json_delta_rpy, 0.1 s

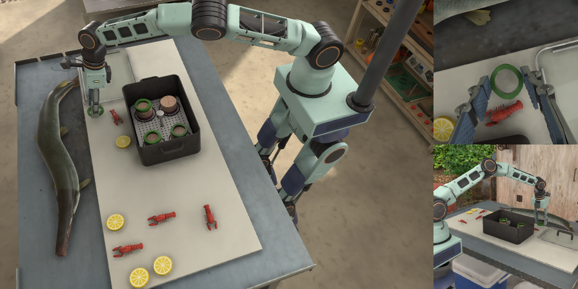R 726 -209 65, 26 0 -97, 1 -100 0, 50. Base. Camera 608 697 957, -21 -56 -81, -94 33 1

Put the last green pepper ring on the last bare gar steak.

{"arm": {"position": {"x": -12.0, "y": 3.0, "z": 19.6}, "rotation": {"roll": 0.0, "pitch": -0.1, "yaw": 0.0}, "grip": 0.29}}
